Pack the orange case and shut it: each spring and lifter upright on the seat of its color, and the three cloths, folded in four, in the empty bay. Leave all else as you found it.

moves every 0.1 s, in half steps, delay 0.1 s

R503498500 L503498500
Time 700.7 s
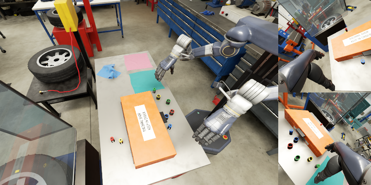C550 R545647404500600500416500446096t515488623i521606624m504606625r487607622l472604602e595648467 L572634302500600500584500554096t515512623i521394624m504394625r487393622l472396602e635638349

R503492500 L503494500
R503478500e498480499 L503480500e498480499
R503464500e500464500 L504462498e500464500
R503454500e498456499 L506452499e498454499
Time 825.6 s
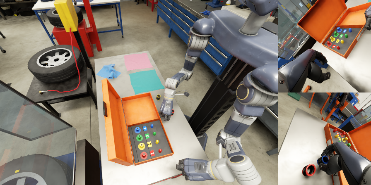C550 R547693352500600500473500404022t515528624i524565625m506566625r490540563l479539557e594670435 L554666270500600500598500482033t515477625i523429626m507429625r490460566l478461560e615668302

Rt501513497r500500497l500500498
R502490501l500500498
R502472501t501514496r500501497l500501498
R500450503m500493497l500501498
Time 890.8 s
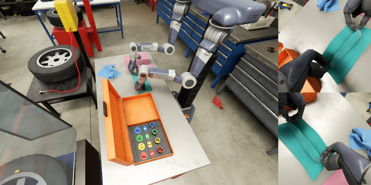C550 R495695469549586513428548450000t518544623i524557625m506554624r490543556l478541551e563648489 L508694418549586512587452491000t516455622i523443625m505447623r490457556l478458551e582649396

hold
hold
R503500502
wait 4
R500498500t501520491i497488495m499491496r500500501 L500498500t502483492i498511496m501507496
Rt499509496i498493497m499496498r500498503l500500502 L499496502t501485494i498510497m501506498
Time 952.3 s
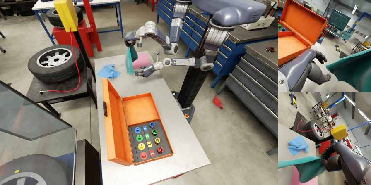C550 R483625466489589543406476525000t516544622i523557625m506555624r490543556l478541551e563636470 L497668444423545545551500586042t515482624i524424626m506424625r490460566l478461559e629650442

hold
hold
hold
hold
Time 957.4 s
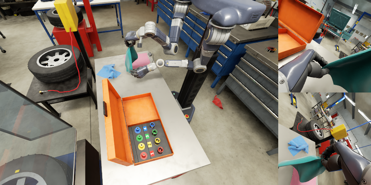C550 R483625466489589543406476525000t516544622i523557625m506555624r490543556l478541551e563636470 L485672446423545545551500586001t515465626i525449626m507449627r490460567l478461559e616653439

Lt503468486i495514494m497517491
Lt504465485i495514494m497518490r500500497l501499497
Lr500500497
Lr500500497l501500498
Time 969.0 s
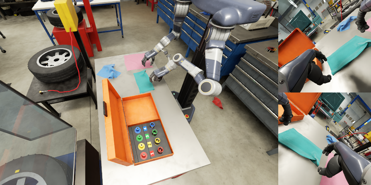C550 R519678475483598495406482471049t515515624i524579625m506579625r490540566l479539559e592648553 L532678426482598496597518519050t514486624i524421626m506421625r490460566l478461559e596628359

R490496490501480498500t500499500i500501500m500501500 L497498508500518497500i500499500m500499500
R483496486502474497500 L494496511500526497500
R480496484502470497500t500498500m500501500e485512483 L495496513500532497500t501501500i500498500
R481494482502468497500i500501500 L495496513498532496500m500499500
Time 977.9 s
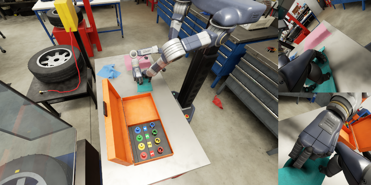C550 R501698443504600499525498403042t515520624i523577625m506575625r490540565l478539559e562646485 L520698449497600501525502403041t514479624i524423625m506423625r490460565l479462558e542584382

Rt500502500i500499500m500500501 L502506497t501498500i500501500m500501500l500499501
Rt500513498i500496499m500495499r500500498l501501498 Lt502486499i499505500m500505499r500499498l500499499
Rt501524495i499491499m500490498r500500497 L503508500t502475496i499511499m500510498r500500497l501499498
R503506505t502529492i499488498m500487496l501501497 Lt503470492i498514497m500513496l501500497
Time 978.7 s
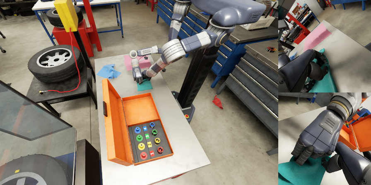C550 R501699443504600499525498403003t517546618i523564623m506563622r490540562l479540556e563646485 L520699448497600501525502403007t516457619i523434624m506436622r490460562l479461555e542585381

Rt499492504l500500498 L503506500l500499498
R502508504t499494503i501501501m500500501r500501497l500501498 Lt499505502i501500501m500499501r500499497l500499498
Rt499495502m500501502r500500499l500500499 Lt499504502r500500499l500500499
Rt499492502i501503501m500504502r500500502l500500502 Lt499508502i501497501m500497501r500500502l500500502
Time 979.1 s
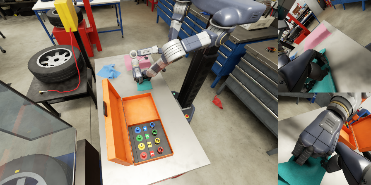C550 R501699443504600499525498403008t516539622i523563624m506562623r490540558l479540553e563646485 L520699449496600502525502403012t516462622i523435624m506435624r490459558l479460553e542585381

R502510504t499487502i501506501m500507502r500500504l500499506 L504508498t500511502i500496501m500496501r500500507l500501504
Rt499486502m500508502r500500504l500499505 Lt500512502i500495501m500496501r500500506
R502510504t499485502i500506501m500508502l500499504 Lt500512502i501495501m500496501
R502510504t499486502i500505501m500507502r500500502l500500502 L501508498t500512502i501495501r500500502l500500502
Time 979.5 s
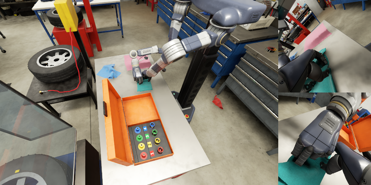C550 R501698443504600499525498403020t516532623i524567625m506566624r490540562l478539558e563646485 L520698448496600501525502403021t515469623i523433625m506432625r490460564l479461556e542585381

R502510504t499487502i500504501m500506502r500500502 L501506498t501512501i501495501
Rt499489502m500505502 Lt501511501m500498501
R502510504t500501501i500499500m500501501r500500502 Lt501499500i499500500m500501500l501500502
R502510507t501512498i499494499m500496499r499500500l501500498 L503508500t501488499i499504500m500504499r500500499l501500500
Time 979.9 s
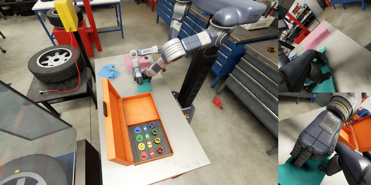C550 R501698443503600499525498403032t515523624i524572626m506570625r491540565l478539560e562646485 L520698448496600501525502403033t514478624i524430625m506430625r490460566l478461558e542584382

R502508507t501521494i499490497m500491497r500500497 Lt502479495i499509498m500509497r500500497l500499498
Rt502522493i499489497m500490496l501500497 Lt503472491i499513496m499512495l500500497
Rt502519493i499490497m500491497r500500497 Lt503478492i499512497m499511496r500500497
R502506501t501509497i500494499m500495499r500500497l501500498 L504504498t501490497i499506499m500505499r500500497l501499498
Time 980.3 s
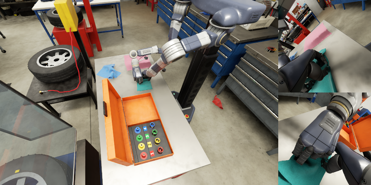C550 R501699443504600499525498403003t517543619i523561623m506561622r490540562l479539557e563646485 L520699448497600501525502403005t516458620i523437623m506438622r490460563l479460556e542585382

Rt500503500i500497500m500497500l501501498 Lt501494498i499505499m500503500l501499498
Rt499499501i500499501m500499501r500500497l500501498 L503506500t501497500i500504500m500501501r500500497l501499498
R502506504t499497502i500500501m500500501l500500498 Lt501500501i500503500r500500497l500500498
R502508504t498495503i500501501m500501502r500501497l500500498 Lt500502501i500502500m500499501l500500498
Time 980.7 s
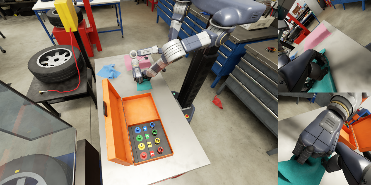C550 R501699443504600499525498403000t517544620i523560623m506560622r490540559l479540554e563646485 L520699448496600501525502403006t515459621i523437624m506439623r491460560l479460554e542585381

Rt499495503r500500499 Lt500502501i500501500
Rt499493502i501503501m500503502r500500502l500500502 Lt500505501i500500501m500498501r500500502l500500502
Rt498489503i501503502m500503503r499500508l500499507 Lt500504502i501498501r499500508l500501507
Rt498488503m500504503r499502506 Lt500498500i500501500m500501500r499500506l500501505
Rt498488503i501503502m500504503r499501504 Lt501490497i500503499m500504499r499499500l500500501
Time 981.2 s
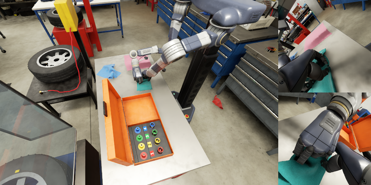C550 R501699443504600499525498403006t516539622i523560624m506559623r490540561l479539555e563646485 L520698448496600502525502403010t515464623i523438625m506438624r491460561l479460555e542585381

R502510504t498489502i501504501m500505502r500500502 Lt501490497r500500497
R502510504t499499501i501500500m500501501 L503506500t502485494i499507498m500507498r500500497l501499498
R502510504t500508498i500496499m500497499r500500499l500500498 Lt503482492i499509497m500509496r500500497l501499498
R502508504t501516495i499492497m500493497r500500497l501500497 Ll501499498
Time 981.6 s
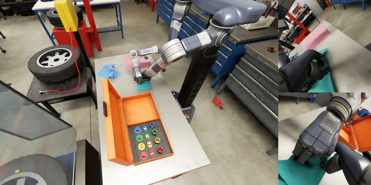C550 R501698443504600499525498403013t515533624i524562625m506561625r490540566l479539560e563646485 L520699448496600501525502403006t515460622i523438624m506440624r490460562l479460556e542585381

Rt501519493i498491497m500492497 Lt503484493m500507497r500499497l500500498
Rt502519492i498490497m499491497r500500497l501501497 L504508498t504482492i498510497m499507497r500499497l500500498
Rt502519492i498491497m499492497r500500497 Lt505481492i498510497m499508497l500500498
R502506504i498490496m499492496l501501498 Li498510497r500499498l500499498
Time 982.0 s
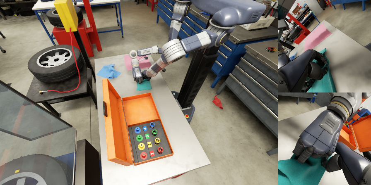C550 R501699443504600499525498403000t516542622i523557624m506556623r490540563l479539557e563646485 L520699448496600502525502403001t513457621i523439624m506442623r490459559l479459553e542585381

R502508504t502520491m500491496r500500497l500500498 L503506500i499510497
Ri499489496l500500498 Lt505481492m500509496r500499499l500499499
R500508503r500501497l500500498 Lm500510496r500499499
Rl500501498 L504508498i498510497
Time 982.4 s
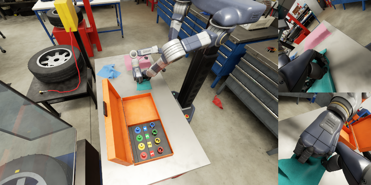C550 R501699443504600499525498403000t517542622i523557624m506555623r490540559l479540553e563646485 L520699448496600501525502403000t513457621i524441624m506442623r490458556l478458551e542585381

Rt502520491r500501498l500501498 Lr500499499
Ri498488496r500501498 Lt505480491m499511496
Rm499490496l500501499 Li498511496
Rt502521491r500501499 L504506498
Rr499502499 Lm500511495
Rt502522490i497488495m499490495 Li499511496
Rm499489495
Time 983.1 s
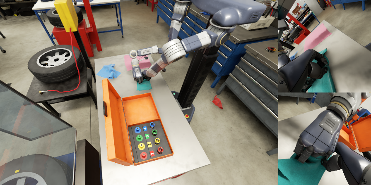C550 R501698443504600499525498403000t517542622i524556625m506555624r490542556l478542551e563646485 L520699448496600501525502403000t512457622i523441624m506442624r490457556l478458551e542585381

hold
hold
Lt505479490
Le502512497
Le508514486
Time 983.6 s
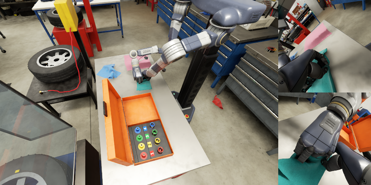C550 R501698443504600499525498403000t516542622i524556625m505555624r489543556l478542551e563646485 L520699448496600501525502403000t513457622i524441624m507442624r490457556l478458551e542585381

Le510516485
Le506518492
Le507516491
L504508501e509516489
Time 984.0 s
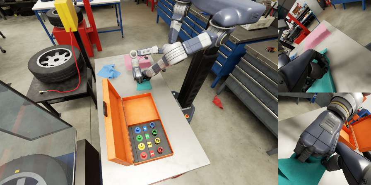C550 R501698443504600499525498403000t516542622i524556625m505555624r489543556l478542551e563646485 L520699448496600501525502403000t513457622i524441624m507442624r490457556l478458551e544587378

Le509516489
Le510516487
Le509520492
Le510522490
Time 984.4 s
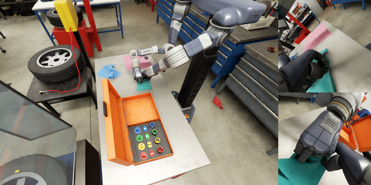C550 R501698443504600499525498403000t516542622i524556625m505555624r489543556l478542551e563646485 L520699448496600501525502403000t513457622i524441624m507442624r490457556l478458551e546590376

Le513522487
Le513522487
Le515528487
Le520532485
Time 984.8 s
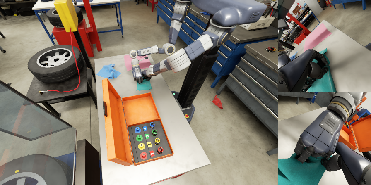C550 R501698443504600499525498403000t516542622i524556625m505554624r489543556l478542551e563646485 L520699448496600501525502403000t513457622i524442624m507442624r490457556l478458551e548593373

Le522536484
Le526540483
Le533548480
R500502503 L504500501e528536484
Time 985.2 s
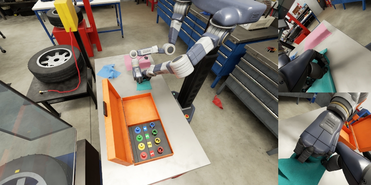C550 R501698443504600499525498403000t516542622i524556625m505555624r489543556l478542551e562646485 L520699448496600501525502403000t513457622i524442624m507442624r490457556l478458551e553599369

R500490503 L506488499497502500500e508504493
R500474503503502500500i497487495 L504472501
R498454503503502500500 L505454504497500500500
R499444502503500500500 L505446504496500502500
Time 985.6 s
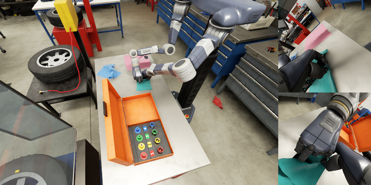C550 R501696443504600500525499403000t516543622i524556625m505554624r489543556l478542551e563646484 L520696448496600500525501403000t513457622i524442624m507442624r490457556l478458551e556600366

R496444499t502522490 L503446502m499512495
R493446499501500498500 L500448503
R490446500 L496446502498500499500
R487444497 L494446501i497511496
